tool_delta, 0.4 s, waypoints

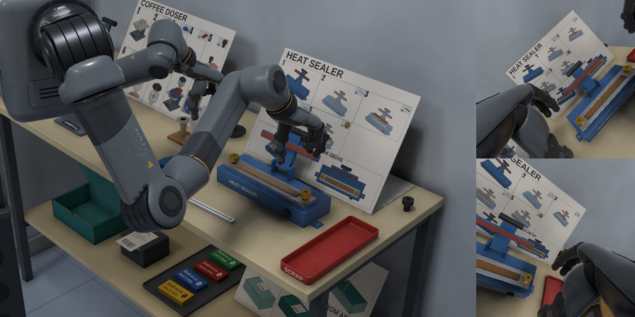R 147 797 1413, 0 100 0, 87 0 50, 65, tips 17 5 124, 27 86 125, 6 87 125, -13 40 67. L -50 792 1608, 2 100 0, -84 1 -55, 65, tips 17 -5 124, 27 -86 125, 6 -87 125, -13 -40 67. Base. Camera 1001, 1 50 87, 100 -2 0

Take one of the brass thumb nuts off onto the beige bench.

R519510520500500500479t500510500i499491500m500489500r500501500 L513481521501500513480t500488500i500510500m500511500r500501501 B500500500
